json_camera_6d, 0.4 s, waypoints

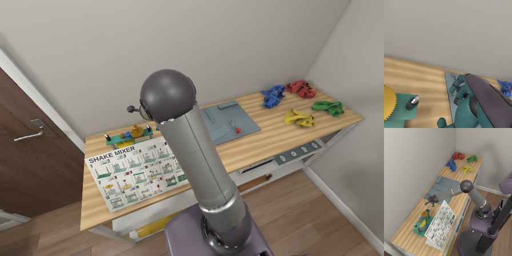R -167 -22 845, -3 65 76, 18 -75 64, 38, tips 16 11 114, 15 83 115, 6 44 74, -10 40 66, -21 39 59. Base. Camera 833, 0 -66 -75
{"arm": {"position": [-0.167, -0.022, 0.845], "rotation": [-0.984, -0.152, 0.097, 0.179, -0.746, 0.642], "gripper": 0.038, "thumb": [0.016, 0.011, 0.114], "index": [0.015, 0.083, 0.115], "middle": [0.006, 0.044, 0.074], "ring": [-0.010, 0.040, 0.066], "little": [-0.021, 0.039, 0.059]}, "base": [0.000, 0.000, 0.000]}

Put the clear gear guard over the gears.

{"arm": {"position": [-0.097, -0.010, 0.884], "rotation": [-0.774, -0.494, 0.396, 0.633, -0.586, 0.506], "gripper": 0.038, "thumb": [0.015, 0.011, 0.114], "index": [0.015, 0.083, 0.115], "middle": [0.006, 0.044, 0.074], "ring": [-0.010, 0.040, 0.066], "little": [-0.021, 0.039, 0.060]}, "base": [0.000, 0.000, 0.000]}
